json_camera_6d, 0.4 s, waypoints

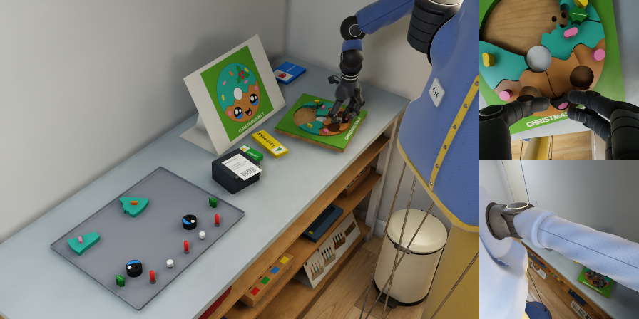R 388 -150 2155, 1 77 64, 75 -43 50, 28, tips 0 -27 159, 15 23 160, -15 24 161. Camera 1276, 1 -78 -63
{"arm": {"position": [0.388, -0.150, 2.155], "rotation": [-0.663, -0.474, 0.579, 0.749, -0.430, 0.505], "gripper": 0.028, "thumb": [0.000, -0.027, 0.159], "index": [0.015, 0.023, 0.160], "middle": [-0.015, 0.024, 0.161]}}

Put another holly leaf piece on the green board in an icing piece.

{"arm": {"position": [0.387, -0.159, 2.146], "rotation": [-0.663, -0.474, 0.579, 0.749, -0.430, 0.505], "gripper": 0.028, "thumb": [0.000, -0.027, 0.159], "index": [0.015, 0.024, 0.160], "middle": [-0.015, 0.024, 0.160]}}
